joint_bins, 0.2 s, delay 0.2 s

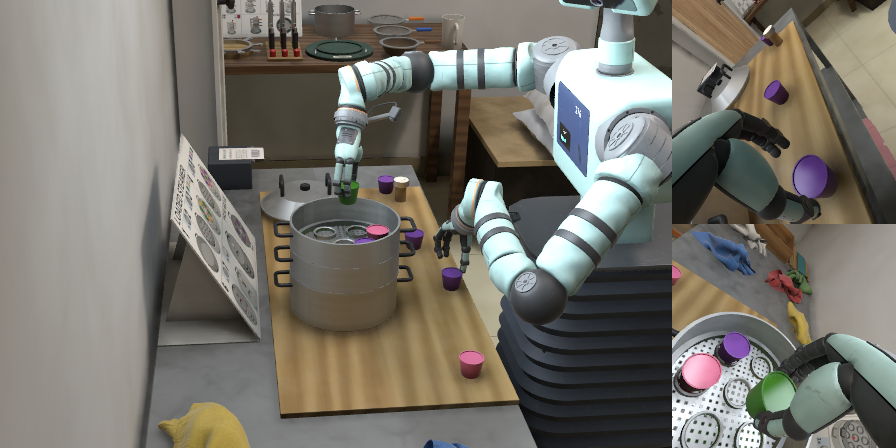R joints 80 37 -56 87 106 -77 18, 523 11 253, -1 -1 -100, 39 92 -1, 34, tips 13 14 104, 18 61 105, 3 61 105. L joints 43 36 -64 128 61 -80 44, 303 -6 78, 0 0 -100, -38 93 0, 56, tips 12 -5 105, 18 -74 105, 3 -74 105. Torso joints 283. Base. Camera 704 1670 999, -8 -89 -44, -100 9 1

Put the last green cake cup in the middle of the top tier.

121 123 126 123 119 135 123 62 128 128 128 128 128 128 128 128 128 128 128 128 128 128 128 128 177 128 128 128 128 128 128 128 128 128 128 128 128 128
